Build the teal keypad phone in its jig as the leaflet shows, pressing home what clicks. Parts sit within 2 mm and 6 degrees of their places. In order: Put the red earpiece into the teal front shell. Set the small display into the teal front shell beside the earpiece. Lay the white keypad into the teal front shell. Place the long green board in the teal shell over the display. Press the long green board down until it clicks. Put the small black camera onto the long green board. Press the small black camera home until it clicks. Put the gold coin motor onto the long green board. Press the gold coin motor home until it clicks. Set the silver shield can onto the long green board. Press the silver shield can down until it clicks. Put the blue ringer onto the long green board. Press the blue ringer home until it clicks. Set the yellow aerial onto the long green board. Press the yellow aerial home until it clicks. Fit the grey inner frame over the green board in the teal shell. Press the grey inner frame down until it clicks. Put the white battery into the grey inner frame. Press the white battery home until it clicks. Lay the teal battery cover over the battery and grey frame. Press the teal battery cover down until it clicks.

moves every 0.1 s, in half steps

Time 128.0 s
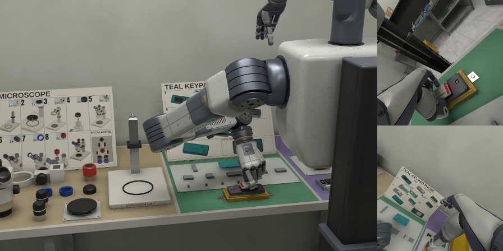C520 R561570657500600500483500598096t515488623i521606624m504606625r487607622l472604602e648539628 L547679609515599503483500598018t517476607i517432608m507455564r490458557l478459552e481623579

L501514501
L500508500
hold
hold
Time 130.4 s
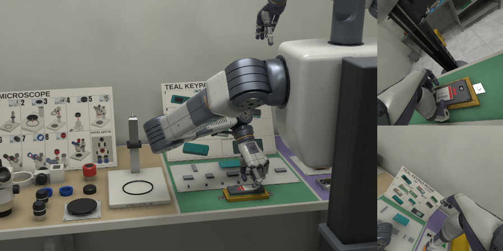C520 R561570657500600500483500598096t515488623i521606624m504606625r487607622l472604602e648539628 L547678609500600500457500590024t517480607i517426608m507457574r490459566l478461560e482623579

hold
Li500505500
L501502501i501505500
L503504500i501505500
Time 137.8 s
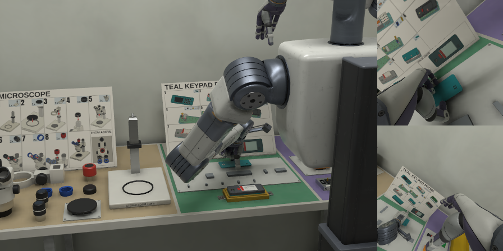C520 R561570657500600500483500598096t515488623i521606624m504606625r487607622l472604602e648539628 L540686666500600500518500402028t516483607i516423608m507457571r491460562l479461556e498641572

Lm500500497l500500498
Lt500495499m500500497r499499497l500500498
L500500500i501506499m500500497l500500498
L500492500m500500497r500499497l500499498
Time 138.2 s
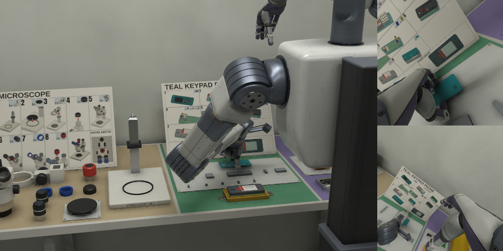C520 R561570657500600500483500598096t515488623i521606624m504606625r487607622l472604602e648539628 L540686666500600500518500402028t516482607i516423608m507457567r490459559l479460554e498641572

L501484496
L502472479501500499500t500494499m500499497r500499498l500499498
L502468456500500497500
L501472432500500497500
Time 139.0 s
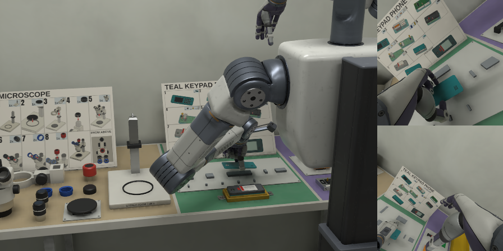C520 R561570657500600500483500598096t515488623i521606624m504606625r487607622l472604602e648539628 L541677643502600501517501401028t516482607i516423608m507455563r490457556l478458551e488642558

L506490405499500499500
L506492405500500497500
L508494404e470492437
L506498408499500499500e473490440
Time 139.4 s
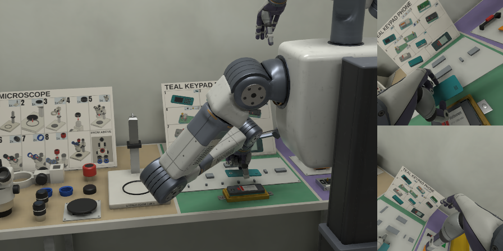C520 R561570657500600500483500598096t515488623i521606624m504606625r487607622l472604602e648539628 L543675621504600502517501401028t516482607i516423608m507455563r490457556l478458551e483642544

L505500415497500497500e477490442
L504506435e483494453
L502508456500502497500
L502508479
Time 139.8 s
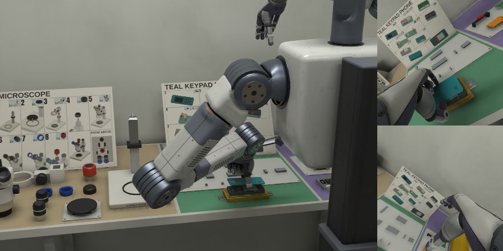C520 R561570657500600500483500598096t515488623i521606624m504606625r487607622l472604602e648539628 L544677609506600501516500401028t516482607i516423608m507455563r490457556l478458551e479640534

hold
hold
L500500500
hold
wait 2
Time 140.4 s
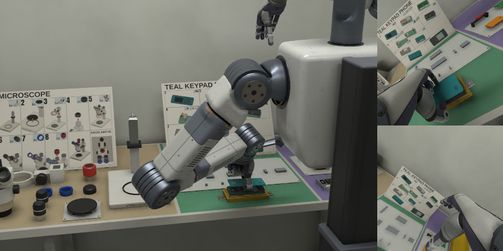C520 R561570657500600500483500598096t515488623i521606624m504606625r487607622l472604602e648539628 L544677608506600501516500401028t516482607i516423608m507455563r490457556l478458551e478640533

L497514500499498499500
L497526500497498497500
L497526500
L500516500
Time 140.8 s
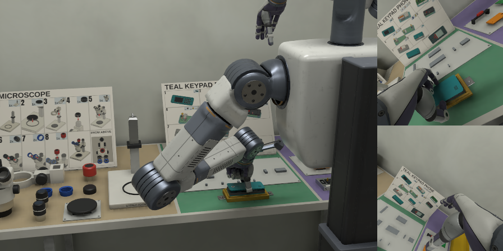C520 R561570657500600500483500598096t515488623i521606624m504606625r487607622l472604602e648539628 L544680608507600500517499401028t516482607i516423608m507455563r490457556l478458551e478640532

L500508500
hold
hold
L500500500t500497499i500503499
Lt500499500i500500501
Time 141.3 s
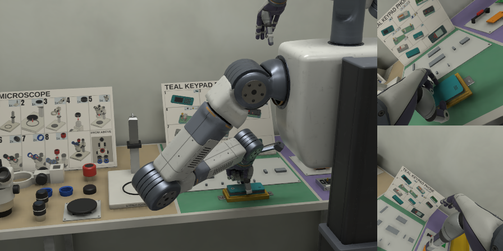C520 R561570657500600500483500598096t515488623i521606624m504606625r487607622l472604602e648539628 L543681608507600500517499401029t516483607i516423608m507455563r490457556l478458551e479640532

L500498500t500502500i500498500
L500496500t499505503i499495504
L500492500t499506504i499495505
L500486500t499504504m500501503r500501502l500501502
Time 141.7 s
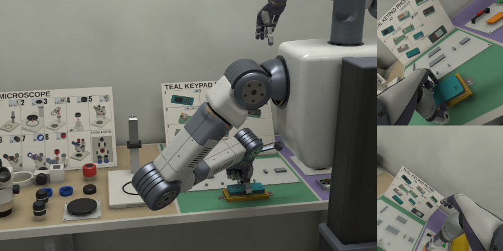C520 R561570657500600500483500598096t515488623i521606624m504606625r487607622l472604602e648539628 L543681608507600500517499401035t515487610i516419611m507455563r490457556l478458551e479640532

L500484503500500508500m500501506r500503503
L499486504500500514500r500502506l501502505
L500492506500500511500m500500506r500501504l500501503
Lm500500505r500500503l501502504
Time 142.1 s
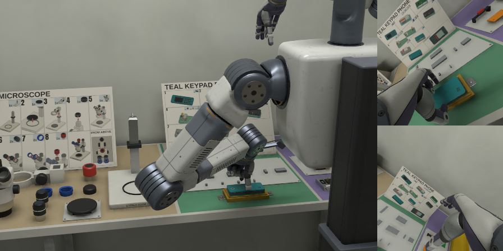C520 R561570657500600500483500598096t515488623i521606624m504606625r487607622l472604602e648539628 L543678609500600500517500401036t515488612i515418613m507456569r490460561l478460555e480642535

Lm500501505r500500502l501502503
Lr500500502l501501503
Lr500500502
Lr500500502
Lr500500502l500500501
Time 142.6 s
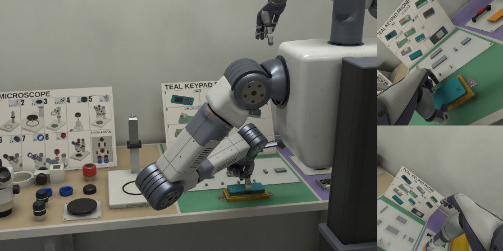C520 R561570657500600500483500598096t515488623i521606624m504606625r487607622l472604602e648539628 L543678609500600500517500401036t515488612i515418613m507457574r490460565l479461559e481642535

hold
Lt501495495i501505495
L500502500
hold
L500502500t501496498i500503498
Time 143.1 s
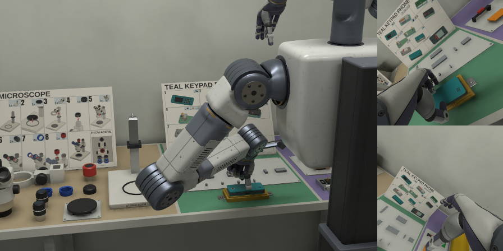C520 R561570657500600500483500598096t515488623i521606624m504606625r487607622l472604602e648539628 L543678609500600500517500401029t516484607i516423608m507457574r490460566l479461559e481642535

Lt501495499i501505499
Li500505500
Lt500496500i500505500
L500502500i500505500
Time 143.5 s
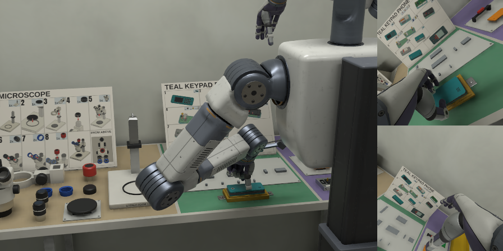C520 R561570657500600500483500598096t515488623i521606624m504606625r487607622l472604602e648539628 L543678609500600500517500401022t517479606i517428608m507457574r490460566l479461559e481642535

Li501505500
L501502499t500499500i500505500
L501502499t501497500i501505500
L500502500t501496500i501505500
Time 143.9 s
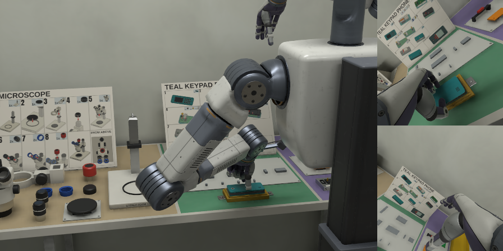C520 R561570657500600500483500598096t515488623i521606624m504606625r487607622l472604602e648539628 L543679609500600500517500401016t517477606i517434608m507457574r490460566l479461559e481642535

L500502500t501496500i501505500
L500502500t500496500i500505500
L500504500t500497500i500505500
Lt500496500i500505500
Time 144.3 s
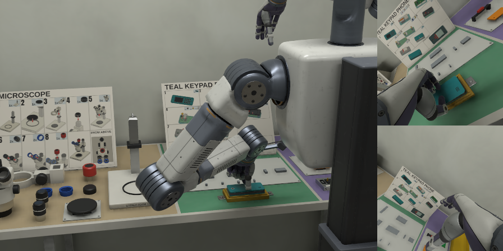C520 R561570657500600500483500598096t515488623i521606624m504606625r487607622l472604602e648539628 L543679609500600500517500401008t517471607i518440608m507457574r490460566l479461559e481642535

L500504500t500496500i500505500
Lt500496500i500505500
L500502500t500496500i500505500
L500502500t500496500i500504500
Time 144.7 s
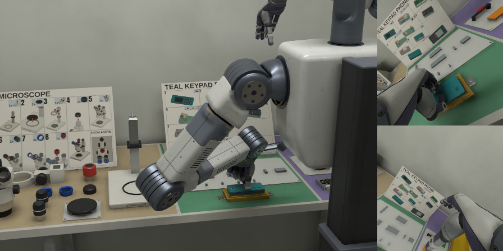C520 R561570657500600500483500598096t515488623i521606624m504606625r487607622l472604602e648539628 L543680609500600500517500401000t517467607i519446608m507457574r490460566l479461559e481642534

L500504500t500496500i500503500
L499512499500492500500t500496500
L500518497500484500500t500496500
L499524496500480500500t500495500
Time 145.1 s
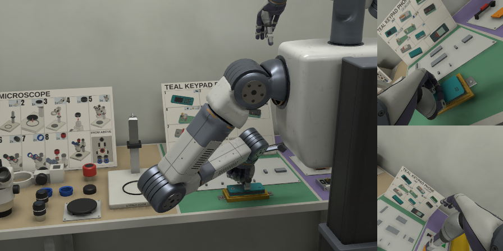C520 R561570657500600500483500598096t515488623i521606624m504606625r487607622l472604602e648539628 L543681609500600500520500402000t517463607i519449608m507457574r490460566l479461559e483643534

L499532493500480500500
L497538491499484501500t501496500
L496544493496488501500
L496546493493492501500e507506496
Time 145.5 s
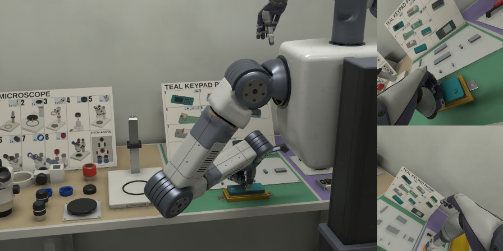C520 R562570656500600500483500598096t515488623i521606624m504606625r487607622l472604602e648539628 L543682609501600503533503406000t516459604i519448605m507457574r490460566l479461559e486646532

Lt501499502
hold
hold
Lt502501501i500500501
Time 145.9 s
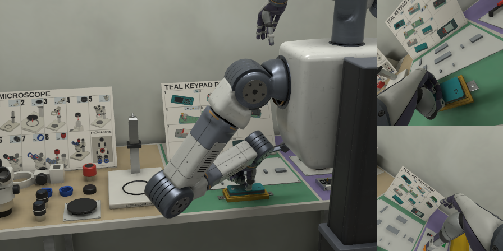C520 R562570656500600500483500598096t515488623i521606624m504606625r487607622l472604602e648539628 L543682609501600503535502406000t516459603i520448605m507457574r490460566l479461559e486646533

Lt502495498i501505499m500500497r500500498l500499498
L496536493494506503500t502493498i501506499m500500498l501500498
L497508497494524503500t502501508i498497511
L499482501494538503500t499522520i495475521m500500501r500500501l500500501
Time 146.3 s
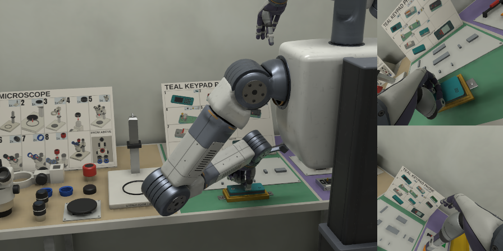C520 R562570656500600500483500598096t515488623i521606624m504606625r487607622l472604602e648539628 L543682609501600502529502404000t517459604i520448605m507457572r490460564l479461558e484645533

L494458506496528501500t497535520i495459520m499500502r500500502
L484444510t495540514i496455514
L477442511499502501500t499530504i499462502l500500501
L471438516t500513500i500490499e474474525
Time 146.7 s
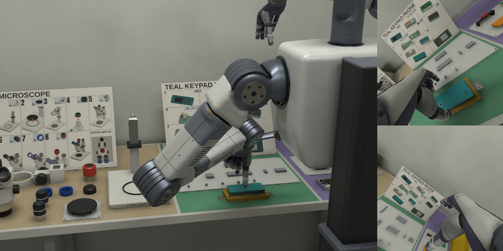C520 R561570657500600500483500598096t515488623i521606624m504606625r487607622l472604602e648539628 L540670611500600500517500401058t514501624i515400625m506457574r491460566l479461559e479640537

L469440516t501502500i500502500
L467442518
L466442519i500504501
L466444519i500502500
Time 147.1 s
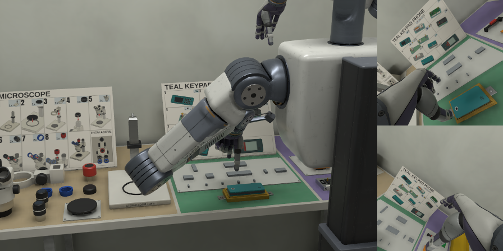C520 R561570657500600500483500598096t515488623i521606624m504606625r487607622l472604602e648539628 L533658615500600500517500401055t515501624i515405626m506457574r491460566l479461560e474635541

L471460516
L477474514
L487488507
hold
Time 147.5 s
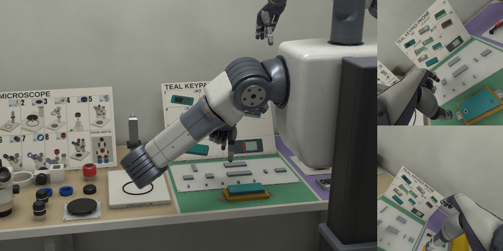C520 R561570657500600500483500598096t515488623i521606624m504606625r487607622l472604602e648539628 L529653617500600500517500401055t515501624i515406625m506457574r491460566l479461560e471631543

hold
hold
hold
hold
